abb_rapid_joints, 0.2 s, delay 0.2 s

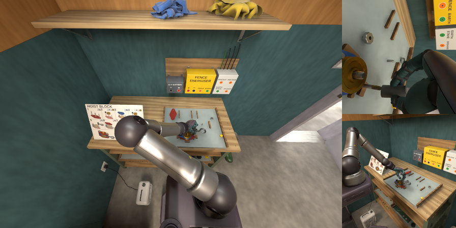R joints -64 64 -48 120 -72 10 106, 467 -6 121, -9 -62 -78, 99 -15 0, 11, tips 10 33 124, 23 56 124, 11 62 125, -10 43 56, -22 42 51. Torso joints 824. Base. Camera 18 158 864, 63 2 -78, 3 -100 0
MoveAbsJ [-64.1,64.1,-47.7,119.8,-72.0,10.3,106.3], vmax, fine, tool0;
g_MoveTo 11.3;
Set_thumb [10.5,32.6,123.8];
Set_index [23.1,55.8,124.1];
Set_middle [11.3,61.8,125.3];
Set_ring [-10.1,43.2,55.8];
Set_little [-21.8,41.5,51.3];
Set_torso [823.7];
Set_base [0.0,0.0,0.0];

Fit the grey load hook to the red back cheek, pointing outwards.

MoveAbsJ [-64.8,66.5,-48.0,119.2,-72.0,9.3,107.9], vmax, fine, tool0;
g_MoveTo 0.0;
Set_thumb [20.6,64.5,109.8];
Set_index [21.1,46.0,120.3];
Set_middle [5.3,40.8,113.3];
Set_ring [-10.2,43.5,55.6];
Set_little [-21.1,40.7,52.2];
Set_base [0.0,-0.1,0.0];
